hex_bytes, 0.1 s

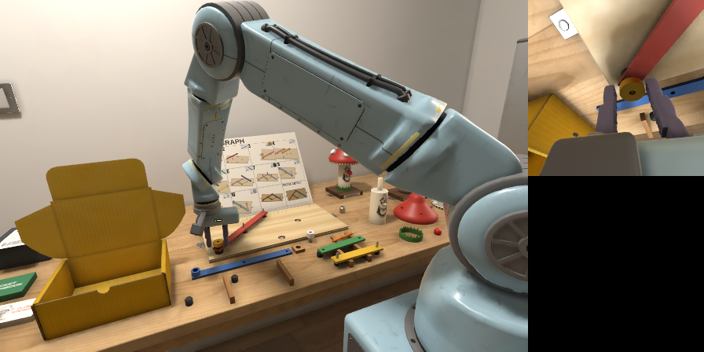R -158 356 605, 0 100 0, 99 0 17, 33. Base. Camera 403, -1 29 96, 100 5 0

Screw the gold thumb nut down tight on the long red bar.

7D98008037F18105708BD800800800
